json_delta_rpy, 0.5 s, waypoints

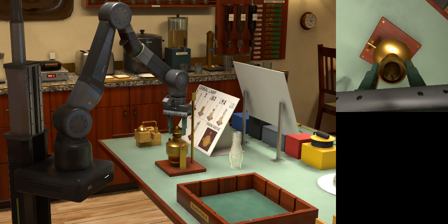R 354 343 966, 0 0 -100, -100 9 0, 51. Base. Camera 1082 -1540 1514, -37 90 -22, 92 38 1

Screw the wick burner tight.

{"arm": {"position": {"x": 0.8, "y": 0.1, "z": -0.7}, "rotation": {"roll": -0.1, "pitch": 0.0, "yaw": 2.4}, "grip": 0.60}}
